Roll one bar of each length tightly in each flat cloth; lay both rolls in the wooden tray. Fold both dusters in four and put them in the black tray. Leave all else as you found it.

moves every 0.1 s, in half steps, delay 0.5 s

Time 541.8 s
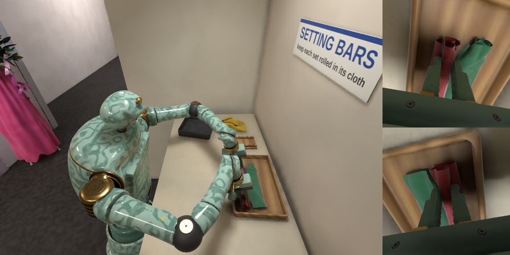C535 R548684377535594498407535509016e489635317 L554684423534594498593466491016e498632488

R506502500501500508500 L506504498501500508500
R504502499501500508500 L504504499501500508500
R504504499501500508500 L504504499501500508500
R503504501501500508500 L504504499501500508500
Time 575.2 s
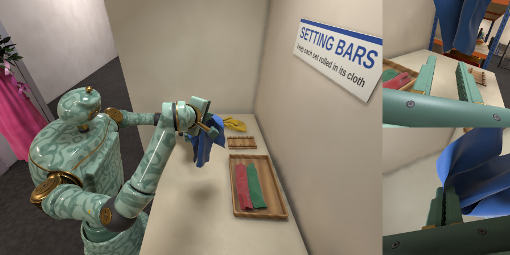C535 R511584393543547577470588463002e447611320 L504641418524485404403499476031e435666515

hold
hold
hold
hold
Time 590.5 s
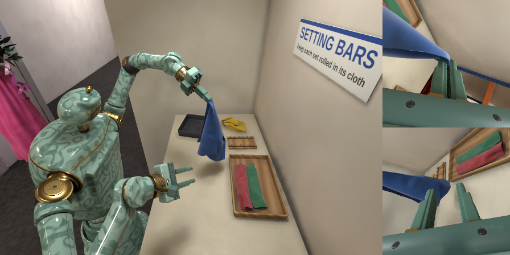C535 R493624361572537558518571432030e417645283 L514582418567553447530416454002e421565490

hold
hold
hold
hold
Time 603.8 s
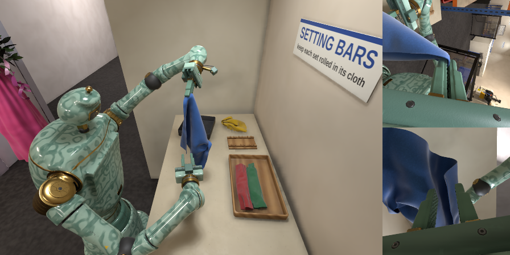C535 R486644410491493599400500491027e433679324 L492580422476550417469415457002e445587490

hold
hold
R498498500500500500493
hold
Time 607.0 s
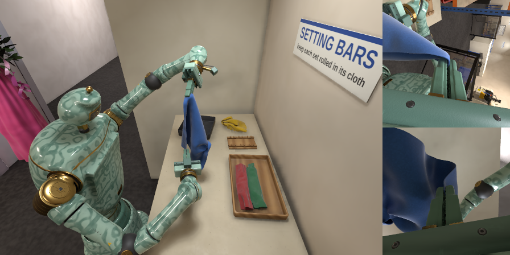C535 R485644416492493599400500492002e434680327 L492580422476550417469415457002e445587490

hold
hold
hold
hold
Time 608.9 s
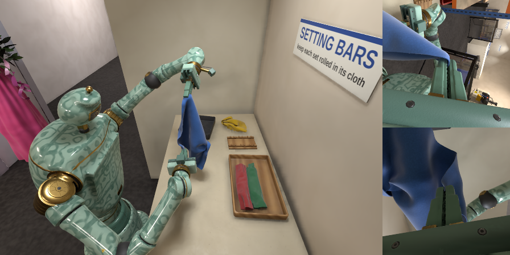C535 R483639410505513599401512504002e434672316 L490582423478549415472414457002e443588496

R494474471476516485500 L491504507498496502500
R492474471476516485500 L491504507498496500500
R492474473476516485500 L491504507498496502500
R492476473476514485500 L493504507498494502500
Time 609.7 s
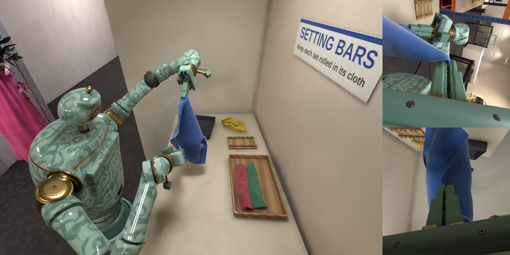C535 R481629398533542585409537517002e435651301 L487584426482547413478412457002e440590505

R492474471476516485500 L493506507500496502500
R491474469476516485500 L493506505498494502500
R487474470476514485500 L493508505498494502500
R488480475475514492500 L487518510498496502500
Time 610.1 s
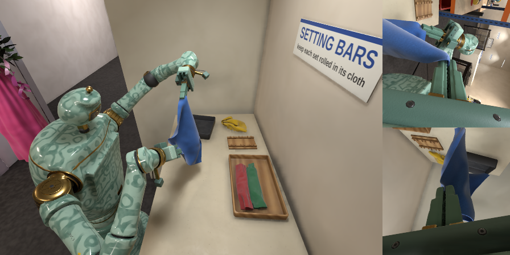C535 R480624391547551572416550519002e435640297 L486585427484545412481411458002e438591509

R489486479474514500500 L482530515497494505500
R489490481472516504500 L480540515497494505500
R487492482470516504500 L480544515497494505500e474522540
R485490480470516504500 L481546511497494505500
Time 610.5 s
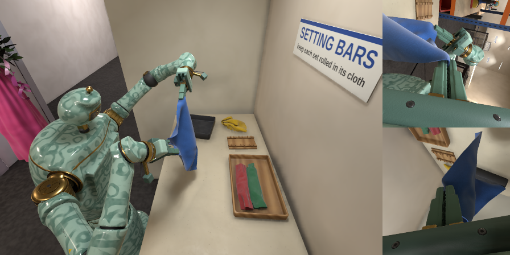C535 R478618384562557554425564519002e434626295 L484587429487544411484411458002e436593513

R485490480472514504500 L481546511497494505500
R485492482472516504500 L483548511497492507500
R485492482472516504500 L484548513497492507500
R483488480473516506500 L482548513497494505500
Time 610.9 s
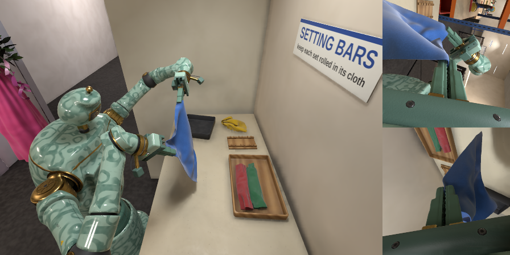C535 R477616380567564538428567515002e433617296 L481593431489542410488410459002e433597519

R483490482475514506500 L483542511499494504500
R490494487482510503500 L489526506
L496510503
L500500500500500500500
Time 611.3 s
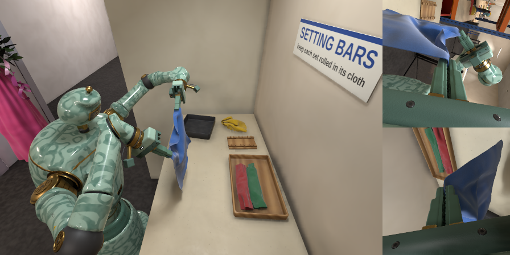C535 R474614376568571516427568509002e432604300 L478603433492540408493408461002e428602527

hold
R498498500 L498498500
E503508
E508529
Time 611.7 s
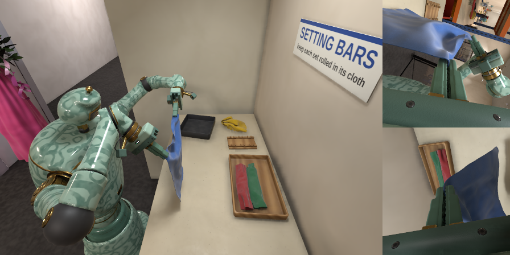C535 R471613372567574497426567504002e429593304 L475611435495538408498407462002e424607532

E515554
E518568
E516559
hold
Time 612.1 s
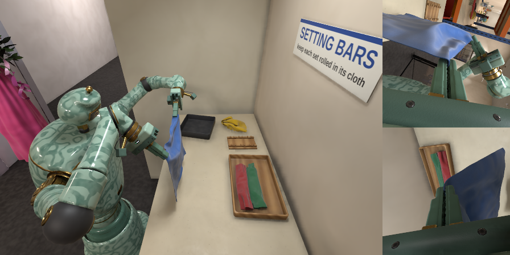C535 R471613372567574496426567504002e429592304 L475611435495538408498407462002e424607532

hold
hold
hold
hold
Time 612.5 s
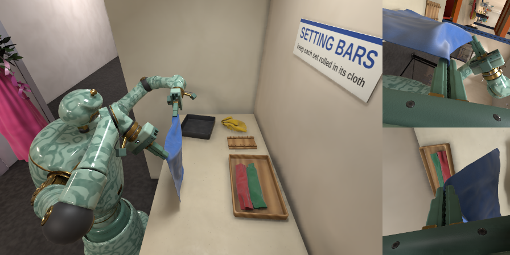C535 R471613372567574496426567504002e429592304 L475611435495538408498407462002e424607532

hold
hold
hold
hold
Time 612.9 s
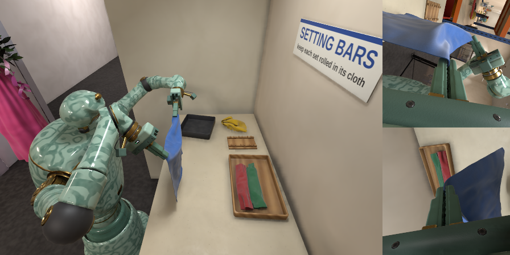C535 R471613372567574496426567504002e429592304 L475611435495538408498407462002e424607532

hold
hold
hold
hold
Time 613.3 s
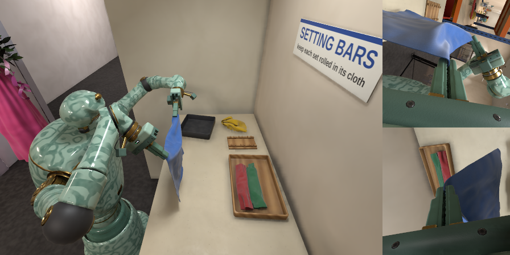C535 R471613372567574496426567504002e429592304 L475611435495538408498407462002e424607532

hold
hold
hold
hold
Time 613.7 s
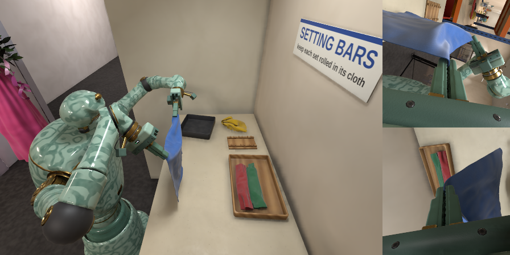C535 R471613372567574496426567504002e429592304 L475611435495538408498407462002e424607532

hold
hold
R500520498500500504500 L500522502496500500500
R504542496500500506500 L504542506492500501500
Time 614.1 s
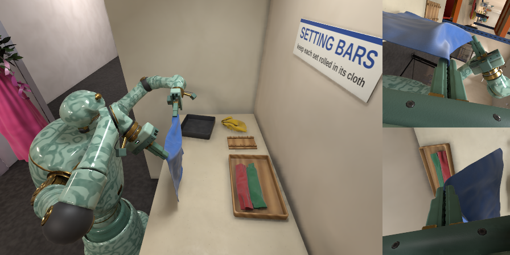C535 R471613372567574496426567504002e429592304 L475611435495538408498407462002e424607532

R510552495501500508500 L510552507490500501500
R514548495501500510500e518536495 L516550505492500501500
R524542494501498510500e522542497 L524542502494500500500e510516495
R536534494501498508500 L536534500
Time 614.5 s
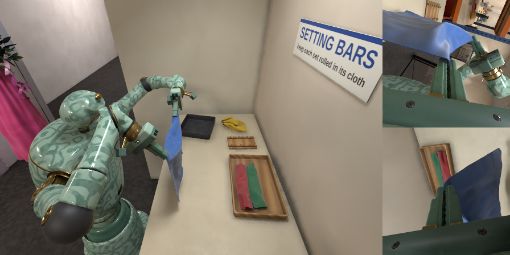C535 R471613372567574496426567504002e429592304 L475611435495538408498407462002e424607532

R546526493498500506500 L546526497
R550518495498500506500 L550520497
R550514497500500506500 L550514499
R550516497500500506500 L550514497
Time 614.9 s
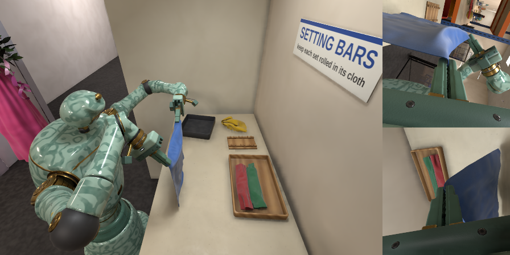C535 R473622371562578497422562505002e432598303 L477621436495533406498405468002e425614533

R550518497500500504500 L550518497
R550518497500500504500 L550520497
R548522497500500506500 L548522497
R546524495500500506500 L546524497
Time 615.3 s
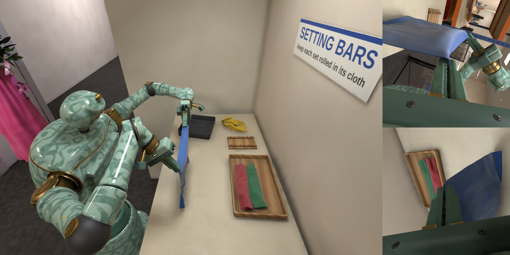C535 R482628370558582497418558504002e436605304 L486627436494531405498405469002e430615530

R544528495500500506500 L544528497
R542532497500500506500e517534517 L542532497
R540536497500500506500e517538517 L540536497
R538536498500500506500 L540538497500498500500
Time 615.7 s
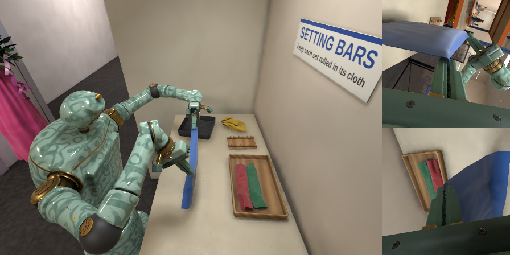C535 R493632370554584497416554504002e440611307 L497631436494531405498405469002e438616524

R536538496500500504500 L536540498
R534540498500500504500 L534540498
R532542498 L532542498
R530542496500500502500 L532544498502500500500
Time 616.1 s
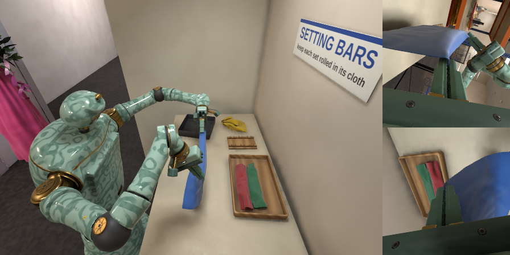C535 R504639369548587497413548505002e445618312 L508638435494531405498405469002e445620515

R528546498 L530546498504500500500
R528546498500500502500 L526548498
R526546498500500502500 L526548498504498500500
R524544498500500502500 L524544498
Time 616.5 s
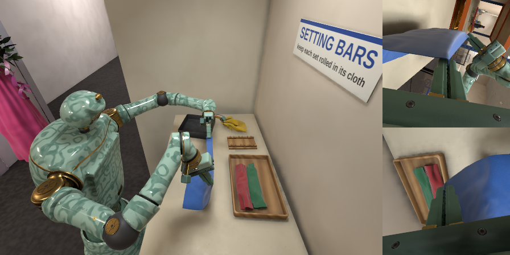C535 R512648369545589497411545505002e447625315 L516647434495531405498405469002e451625509

R514528497 L516526499
hold
hold
hold
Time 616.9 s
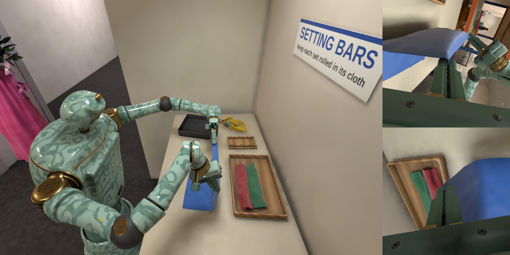C535 R518657368543590498410543505002e449630317 L521655434494533406498406467002e454629502

hold
L498500500
hold
hold
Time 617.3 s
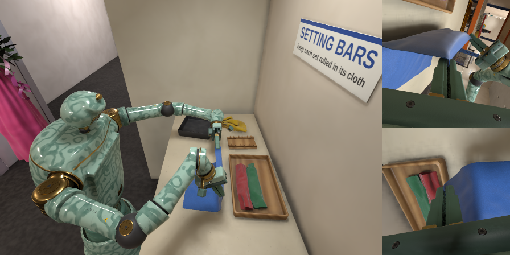C535 R521663368543590498410543505002e449633319 L525662434495534406498406466002e457633496

hold
R496500500 L498498502
R480502505500502498500 L486502505504502500500
R462506508498504494500 L476508508506506500500e489486519
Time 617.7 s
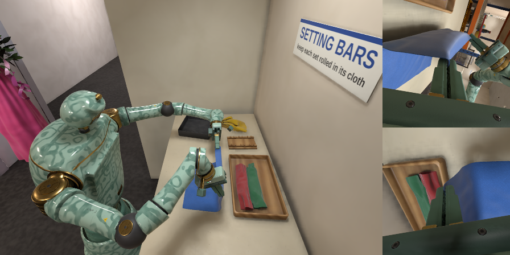C535 R521663368543590498410543505002e449633319 L525662434495534406498406466002e457633496

R452508509497506490500 L469510510508508499500
R452508509499508490500 L469510510508508499500
R454512509499508492500 L469512510508506499500
R454514509497506492500 L469514510508506499500
R454516509497504490500 L467516510510506497500
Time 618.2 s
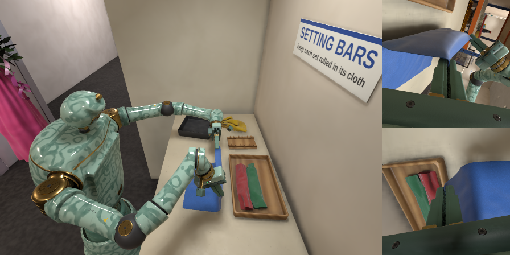C535 R519663369544590497410544506002e448634317 L523662434494536407498407464002e456632499

R456518507497504488500 L465518510512504497500
R458522507497502488500 L462522508514502497500
R460526507497500488500 L462526508516500499500
R462528504497500488500 L462528506516500499500
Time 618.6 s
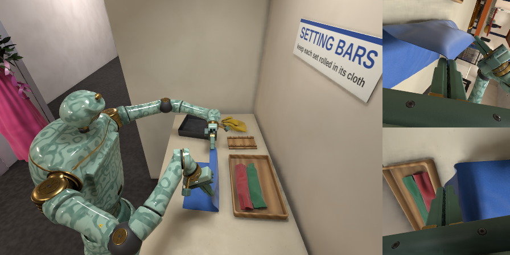C535 R509666371550586494414551510002e446635312 L517665436490541409496409459002e453630504

R464530504499500490500 L464530506516500497500
R466534504497500492500 L464532506518500497500
R466534504498500494500 L464534506520500499500
R466536504498500494500 L468536506520500499500
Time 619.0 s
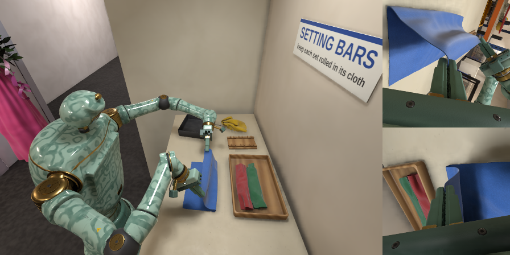C535 R500670372558581492420558511002e444637309 L510670438489549413493413452002e449628511

R468538504 L468538506520500497500e493484508
R470540504500500496500 L470538506520500497500e496484504
R472536504 L472534506518500497500e496482502
R482524501 L482522503512500499500e498488500
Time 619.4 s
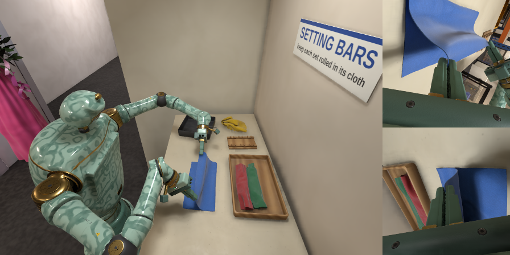C535 R493677373563577492424564510002e442642307 L502677439490559420492419442002e446625516

hold
L498500502
hold
R498498498
